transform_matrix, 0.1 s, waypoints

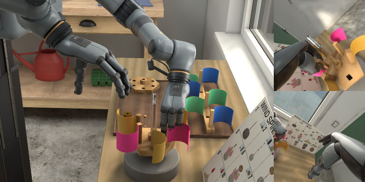R 465 -294 379, 22 1 -98, 97 6 22, 96, tips 17 -13 122, 29 106 123, 6 107 125, -18 107 121. L 560 -65 156, 1 -5 -100, -18 98 -6, 0, tips 16 -35 123, 24 -56 124, 6 -45 63, -14 -43 56. Base. Camera 828 -1047 812, -31 83 -47, 93 36 2
right matrix: -0.062 0.974 0.219 0.465 0.998 0.061 0.011 -0.294 -0.002 0.219 -0.976 0.379; gripper: 0.096; thumb: 0.017 -0.013 0.122; index: 0.029 0.106 0.123; middle: 0.006 0.107 0.125; ring: -0.018 0.107 0.121
left matrix: -0.983 -0.182 0.012 0.560 -0.182 0.982 -0.055 -0.065 -0.002 -0.056 -0.998 0.156; gripper: 0.000; thumb: 0.016 -0.035 0.123; index: 0.024 -0.056 0.124; middle: 0.006 -0.045 0.063; ring: -0.014 -0.043 0.056
base: 0.000 0.000 0.000

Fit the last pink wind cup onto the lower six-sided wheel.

right index: 0.029 0.106 0.124
left matrix: -0.993 0.120 -0.003 0.555 0.120 0.991 -0.056 -0.079 -0.003 -0.056 -0.998 0.156; thumb: 0.021 -0.052 0.117; index: 0.022 -0.040 0.117; middle: 0.006 -0.044 0.064; ring: -0.013 -0.043 0.057
base: 0.001 0.000 -0.001
